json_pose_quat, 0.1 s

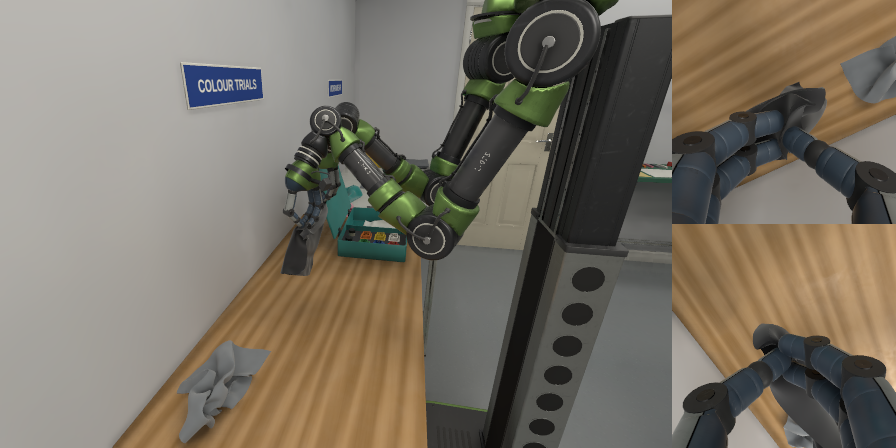R 526 -93 1170, 0 0 -100, -93 38 0, 0, tips 0 -4 146, 12 5 146, -12 5 147. L 529 120 1170, 3 -1 -100, 58 81 1, 0, tips 0 8 142, 12 -9 144, -12 -7 144. Base. Camera 290 879 1494, 19 -90 -38, -98 -20 0
{"right": {"position": [0.526, -0.093, 1.170], "rotation": [0.001, 0.558, -0.830, 0.002], "gripper": 0.000, "thumb": [0.000, -0.004, 0.146], "index": [0.012, 0.005, 0.146], "middle": [-0.012, 0.005, 0.147]}, "left": {"position": [0.529, 0.120, 1.170], "rotation": [0.017, 0.307, 0.952, 0.000], "gripper": 0.000, "thumb": [0.000, 0.008, 0.142], "index": [0.012, -0.009, 0.144], "middle": [-0.012, -0.007, 0.144]}, "base": [0.000, 0.000, 0.000]}

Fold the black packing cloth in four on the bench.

{"right": {"position": [0.528, -0.093, 1.173], "rotation": [0.000, 0.557, -0.830, 0.003], "thumb": [0.000, 0.019, 0.132], "index": [0.012, -0.012, 0.138], "middle": [-0.012, -0.013, 0.138]}, "left": {"position": [0.529, 0.120, 1.172], "rotation": [0.015, 0.305, 0.952, 0.000], "thumb": [0.000, -0.005, 0.135], "index": [0.012, 0.002, 0.139], "middle": [-0.012, 0.004, 0.140]}}
